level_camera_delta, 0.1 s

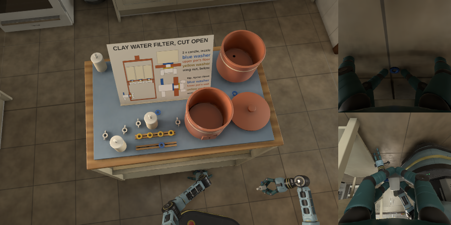R 579 1615 63, -68 72 -12, 15 -3 -99, 0, tips 19 -5 130, 19 8 130, -19 18 131, -19 -18 131. L 219 1929 172, -3 95 31, -100 -1 -10, 112, tips 18 85 120, 19 -85 120, -19 -22 131, -19 22 131. Base. Camera 1941, 0 95 32, 100 0 0

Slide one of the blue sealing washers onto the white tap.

R500500500t500501499i500497499m500494498r500505499 L500500501t500500501i500500500m500500500r500500500 B500500500
